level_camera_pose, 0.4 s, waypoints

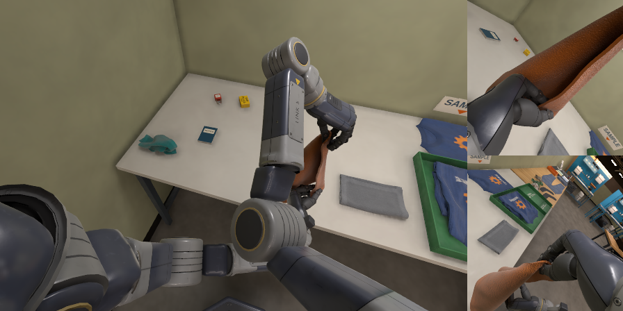R 236 421 382, 13 99 -3, 97 -13 -21, 0, tips 10 39 125, 22 50 126, 5 54 126, -12 47 122, -28 49 109. L 265 654 369, 82 12 56, 57 -6 -82, 0, tips 14 -37 126, 22 -51 126, 5 -51 126, -13 -47 121, -28 -49 110. Base. Head 18 52. Camera 873, 0 79 61, 100 0 0
R559605346513599497597487479000t500500500i500500500m500500500r500500500l500500500 L566663342582512556557494418000t500500500i500500500m500500500r500500500l500500500 B500500500 E500500

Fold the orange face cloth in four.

R559606344511599497597488479000t509534485i498483493m500490495 L560663336580521556556507417000t505465484i497519492m500509495
